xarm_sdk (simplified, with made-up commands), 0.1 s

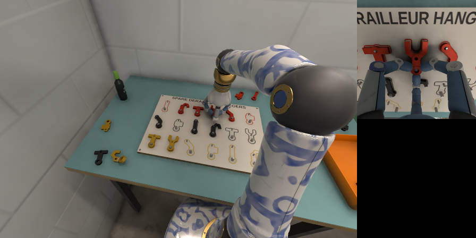R 496 -8 1001, 0 0 -100, -67 -74 0, 17, tips 0 -17 132, 15 8 132, -14 8 131. Base. Camera 19 151 1509, 67 0 -74, -1 -100 0
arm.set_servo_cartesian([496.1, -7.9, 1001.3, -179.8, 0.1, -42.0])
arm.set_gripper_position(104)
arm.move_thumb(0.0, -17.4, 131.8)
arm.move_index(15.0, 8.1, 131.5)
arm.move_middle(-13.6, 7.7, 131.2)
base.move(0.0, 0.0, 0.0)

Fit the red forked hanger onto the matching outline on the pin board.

arm.set_servo_cartesian([495.9, -7.7, 994.1, -179.8, 0.1, -41.9])
arm.set_gripper_position(16)
arm.move_thumb(0.0, -8.2, 126.1)
arm.move_index(2.5, -0.3, 122.5)
arm.move_middle(-2.1, 0.8, 123.2)
base.move(0.0, -0.1, 0.0)
